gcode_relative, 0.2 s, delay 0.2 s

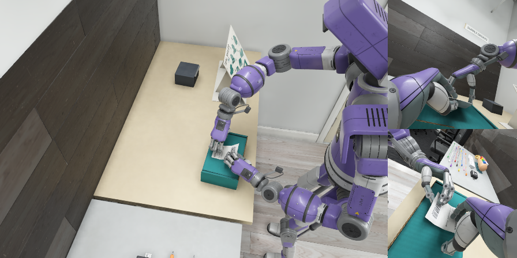R 452 -5 98, -3 -18 -98, 18 97 -18, 62, tips 15 7 125, 21 84 125, 4 85 125, -12 87 122. L 390 43 111, 47 -82 -33, -81 -26 -52, 5, tips 15 -37 123, 22 -55 124, 5 -58 125, -12 -64 121. Base. Camera 369 823 1147, 16 -63 -76, -96 -26 1

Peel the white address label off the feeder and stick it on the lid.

T1 G91 G1 X0.0 Y0.0 Z0.0 A0.0 B0.0 C0.0 S71.9
T1 M100 (index) -0.9 1.4 0.1
T1 M100 (middle) 0.1 1.4 0.0
T2 G91 G1 X0.0 Y0.0 Z0.0 A0.0 B0.0 C0.0 S28.0
T2 M100 (thumb) 0.5 2.0 0.1
T2 M100 (middle) -1.0 0.4 -0.1
T2 M100 (ring) 0.0 1.9 0.3
